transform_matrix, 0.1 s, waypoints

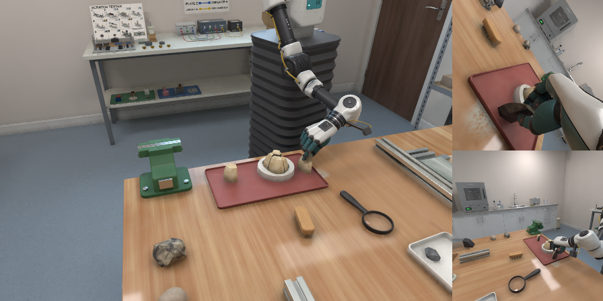R 462 -349 59, -20 -36 -91, 16 -93 33, 6, tips 15 31 125, 15 61 126, 6 44 73, -10 40 65, -21 39 59. Base. Camera 1084 -1055 660, -72 44 -54, 52 85 -2
matrix: 0.967 0.161 -0.196 0.462 0.084 -0.931 -0.355 -0.349 -0.240 0.327 -0.914 0.059; gripper: 0.006; thumb: 0.015 0.031 0.125; index: 0.015 0.061 0.126; middle: 0.006 0.044 0.073; ring: -0.010 0.040 0.065; little: -0.021 0.039 0.059
base: 0.000 0.000 0.000

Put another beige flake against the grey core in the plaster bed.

matrix: 0.967 0.162 -0.194 0.462 0.085 -0.932 -0.353 -0.349 -0.238 0.325 -0.915 0.065; gripper: 0.000; thumb: 0.016 0.047 0.120; index: 0.017 0.047 0.120; middle: 0.006 0.044 0.069; ring: -0.010 0.040 0.061; little: -0.021 0.039 0.055
